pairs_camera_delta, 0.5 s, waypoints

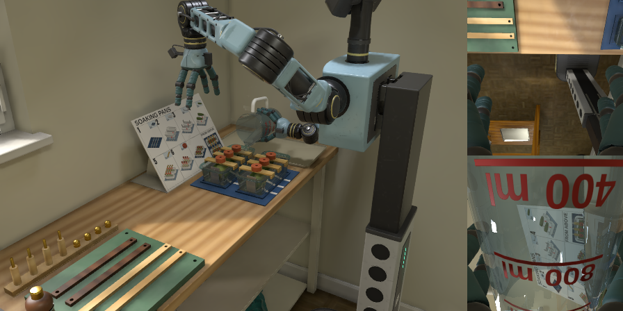R 114 -134 1916, -88 -21 44, -7 95 32, 112, tips 19 -60 130, 19 68 129, -19 69 128, -19 -63 131. L -99 -166 1251, 2 91 41, 54 -35 77, 112, tips 19 66 131, 19 -66 131, -19 -66 131, -19 66 131. Base. Camera 824, -2 -91 -41

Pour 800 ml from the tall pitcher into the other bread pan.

R: position x=-2 y=-2 z=-3 rotation rx=+1.3 ry=+0.2 rz=-0.6 grip=-15 thumb thumb_x=+0 thumb_y=+18 thumb_z=+3 index index_x=+0 index_y=-26 index_z=+6 middle middle_x=+0 middle_y=-26 middle_z=+7 ring ring_x=+0 ring_y=+20 ring_z=+4 | L: position x=+0 y=+0 z=+0 | base forward=+0 left=+0 turn_left=+0.0
